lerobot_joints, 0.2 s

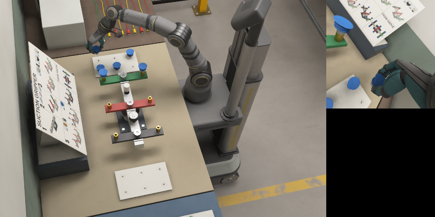R joints 10 20 -29 80 41 61 -61, 519 -196 953, 0 0 -100, 98 20 0, 21, tips 12 22 104, 20 55 105, 5 56 105. Torso joints 390. Base. Camera 602 1211 2491, -17 -54 -82, -97 23 5
{"j1.pos": 10.2, "j2.pos": 19.7, "j3.pos": -29.1, "j4.pos": 80.0, "j5.pos": 41.5, "j6.pos": 61.1, "j7.pos": -60.7, "grip.pos": 26, "thumb_x.pos": 12.3, "thumb_y.pos": 22.1, "thumb_z.pos": 104.2, "index_x.pos": 20.2, "index_y.pos": 54.9, "index_z.pos": 105.0, "middle_x.pos": 4.7, "middle_y.pos": 56.4, "middle_z.pos": 104.9, "t1.pos": 390.3, "forward.pos": 0.0, "left.pos": 0.0, "turn_left.pos": 0.0}

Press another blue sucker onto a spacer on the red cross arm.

{"j1.pos": 1.2, "j2.pos": 14.5, "j3.pos": -29.3, "j4.pos": 79.6, "j5.pos": 32.7, "j6.pos": 59.7, "j7.pos": -46.0, "grip.pos": 7, "thumb_x.pos": 14.3, "thumb_y.pos": 40.2, "thumb_z.pos": 98.7, "index_x.pos": 18.7, "index_y.pos": 45.6, "index_z.pos": 102.6, "middle_x.pos": 4.8, "middle_y.pos": 49.0, "middle_z.pos": 101.9, "t1.pos": 390.2, "forward.pos": 0.0, "left.pos": -0.1, "turn_left.pos": 0.0}
